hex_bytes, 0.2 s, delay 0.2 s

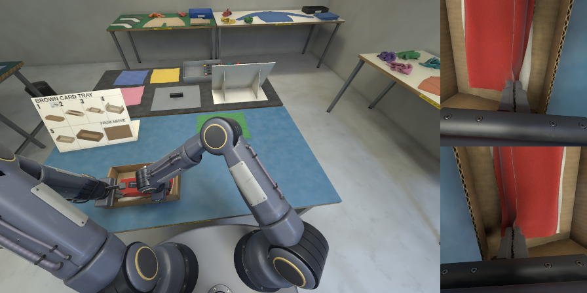R -253 704 299, -4 97 25, -13 -26 96, 2. L -458 704 272, -3 97 26, 12 26 -96, 2. Base. Camera 735, 0 78 62, 100 0 0

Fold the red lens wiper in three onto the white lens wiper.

800800800800800800D15800800800800800800D17800800800
